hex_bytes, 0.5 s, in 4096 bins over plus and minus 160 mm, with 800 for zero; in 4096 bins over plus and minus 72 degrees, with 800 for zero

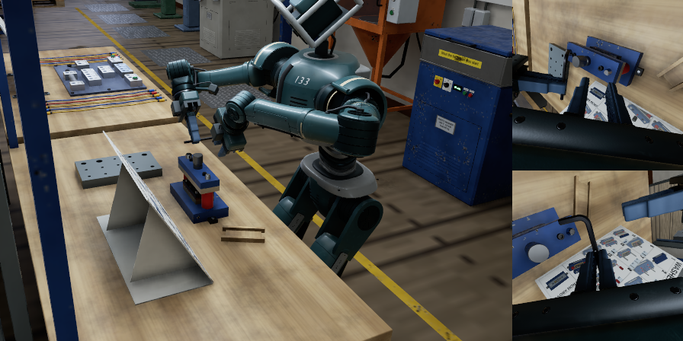R -148 569 1375, 28 75 -60, 27 -66 -70, 6. L -74 567 1315, -27 76 59, 35 65 -68, 25. Base. Camera 809, 2 43 90, 100 -4 0

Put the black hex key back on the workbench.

CE74CB46D98A781AB5FFF978D643D26327DE79CC4B800800800
